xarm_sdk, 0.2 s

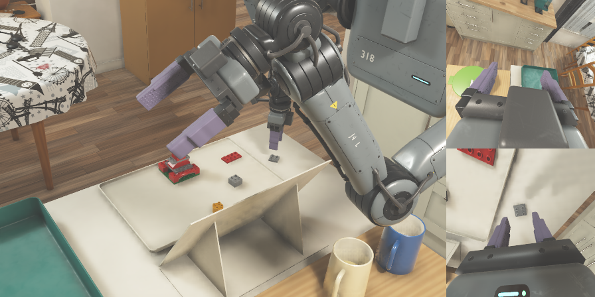R -47 -464 71, 0 0 -100, -82 -58 0, 48. L 659 52 639, 79 -20 -58, -12 -98 17, 94. Base. Camera 939 553 984, -50 -66 -56, -81 59 3
right.set_servo_cartesian([-47.4, -463.6, 71.5, -179.7, 0.0, -54.6])
right.set_gripper_position(431)
left.set_servo_cartesian([658.6, 52.2, 638.8, 163.3, -52.7, 6.3])
left.set_gripper_position(850)
base.move(0.0, 0.0, 0.0)

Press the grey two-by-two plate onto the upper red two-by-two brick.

right.set_servo_cartesian([-46.5, -464.0, 57.5, -179.8, -0.1, -54.6])
left.set_servo_cartesian([658.7, 52.1, 638.8, 163.3, -52.7, 6.3])
